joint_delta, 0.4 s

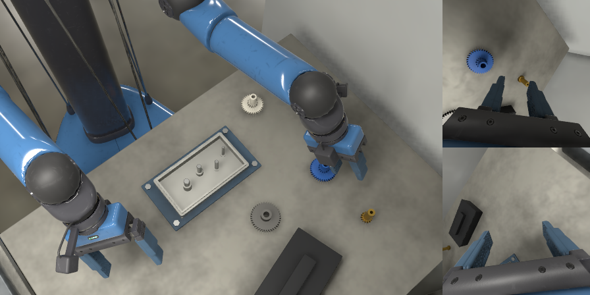R joints -22 5 101 0 -73 -139, 548 -27 123, 50 21 -84, -23 -91 -36, 94. L joints 19 7 95 -10 -74 -72, 542 416 99, 38 31 -87, 70 51 49, 43. Torso joints 814. Base. Camera 762 52 981, -37 16 -91, 40 92 0

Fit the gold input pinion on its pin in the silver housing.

L486543427477548140500 B500500500
